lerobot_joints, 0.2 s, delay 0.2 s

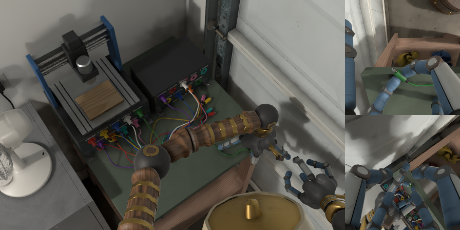R joints 107 70 -134 136 -10 -34 -43, 545 -349 898, 85 17 -50, -34 90 -27, 61, tips 0 -40 179, 41 0 179, 0 41 179, -40 0 179. L joints -4 70 -90 67 71 -83 58, 658 -212 828, 0 1 -100, -97 26 0, 11, tips 0 11 164, 130 0 171, 0 -20 163, -127 0 172. Torso joints 354. Base. Camera 4 114 2301, 50 -2 -87, -9 -100 -3
{"right_j1.pos": 106.9, "right_j2.pos": 70.3, "right_j3.pos": -133.8, "right_j4.pos": 136.5, "right_j5.pos": -9.7, "right_j6.pos": -34.1, "right_j7.pos": -43.0, "right_grip.pos": 31, "right_thumb_x.pos": 0.0, "right_thumb_y.pos": -40.5, "right_thumb_z.pos": 179.4, "right_index_x.pos": 40.7, "right_index_y.pos": 0.1, "right_index_z.pos": 179.0, "right_middle_x.pos": 0.1, "right_middle_y.pos": 40.6, "right_middle_z.pos": 179.0, "right_ring_x.pos": -40.3, "right_ring_y.pos": 0.2, "right_ring_z.pos": 179.1, "left_j1.pos": -4.3, "left_j2.pos": 69.9, "left_j3.pos": -89.5, "left_j4.pos": 67.5, "left_j5.pos": 70.7, "left_j6.pos": -82.9, "left_j7.pos": 58.1, "left_grip.pos": 6, "left_thumb_x.pos": 0.0, "left_thumb_y.pos": 10.7, "left_thumb_z.pos": 164.0, "left_index_x.pos": 129.6, "left_index_y.pos": -0.3, "left_index_z.pos": 170.7, "left_middle_x.pos": 0.3, "left_middle_y.pos": -20.0, "left_middle_z.pos": 162.7, "left_ring_x.pos": -126.8, "left_ring_y.pos": 0.3, "left_ring_z.pos": 172.5, "t1.pos": 354.0, "forward.pos": 0.0, "left.pos": 0.0, "turn_left.pos": 0.0}

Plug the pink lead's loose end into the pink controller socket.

{"right_j1.pos": 106.9, "right_j2.pos": 70.3, "right_j3.pos": -133.8, "right_j4.pos": 136.4, "right_j5.pos": -9.7, "right_j6.pos": -34.1, "right_j7.pos": -43.0, "right_grip.pos": 32, "right_thumb_x.pos": 0.0, "right_thumb_y.pos": -39.7, "right_thumb_z.pos": 178.7, "right_index_x.pos": 40.8, "right_index_y.pos": 0.1, "right_index_z.pos": 178.9, "right_middle_x.pos": 0.1, "right_middle_y.pos": 41.2, "right_middle_z.pos": 179.4, "right_ring_x.pos": -40.6, "right_ring_y.pos": 0.2, "right_ring_z.pos": 179.2, "left_j1.pos": -4.0, "left_j2.pos": 69.7, "left_j3.pos": -89.4, "left_j4.pos": 67.7, "left_j5.pos": 70.7, "left_j6.pos": -82.6, "left_j7.pos": 58.0, "left_grip.pos": 12, "left_thumb_x.pos": 0.0, "left_thumb_y.pos": 20.6, "left_thumb_z.pos": 163.3, "left_index_x.pos": 133.9, "left_index_y.pos": -0.3, "left_index_z.pos": 167.5, "left_middle_x.pos": 0.3, "left_middle_y.pos": -27.2, "left_middle_z.pos": 162.6, "left_ring_x.pos": -134.4, "left_ring_y.pos": 0.3, "left_ring_z.pos": 167.4, "t1.pos": 353.9, "forward.pos": 0.0, "left.pos": 0.0, "turn_left.pos": 0.0}
